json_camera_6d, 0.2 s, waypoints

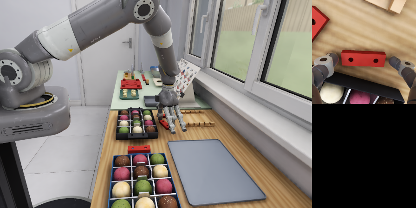R 50 93 958, -4 93 36, 44 34 -83, 95, tips 0 -60 176, 30 125 157, 0 58 178, -30 125 157. Base. Camera 462, 5 -93 -37
{"arm": {"position": [0.050, 0.093, 0.958], "rotation": [0.896, -0.122, 0.426, 0.441, 0.337, -0.832], "gripper": 0.095, "thumb": [0.000, -0.060, 0.176], "index": [0.030, 0.125, 0.157], "middle": [0.000, 0.058, 0.178], "ring": [-0.030, 0.125, 0.157]}, "base": [0.000, 0.000, 0.000]}

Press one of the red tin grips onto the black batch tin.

{"arm": {"position": [0.050, 0.092, 0.958], "rotation": [0.896, -0.122, 0.426, 0.441, 0.337, -0.831], "gripper": 0.072, "thumb": [0.000, -0.048, 0.176], "index": [0.030, 0.125, 0.157], "middle": [0.000, 0.046, 0.178], "ring": [-0.030, 0.125, 0.157]}, "base": [0.000, 0.000, 0.000]}
